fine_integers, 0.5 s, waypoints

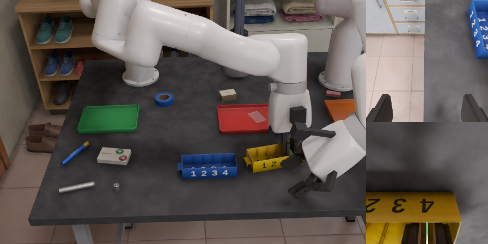R 448 129 922, 25 8 -96, -30 95 0, 13. L 622 114 985, 8 -70 -71, -99 -11 0, 72. Camera 1270 -36 1616, -79 -10 -60, -10 99 -4
44805,12868,92188,-4391,28444,564,1341,62154,11422,98468,18671,-16720,7755,7207

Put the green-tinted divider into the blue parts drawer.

44790,12859,92192,-4397,28439,561,41,62153,11426,98469,18669,-16718,7756,7206
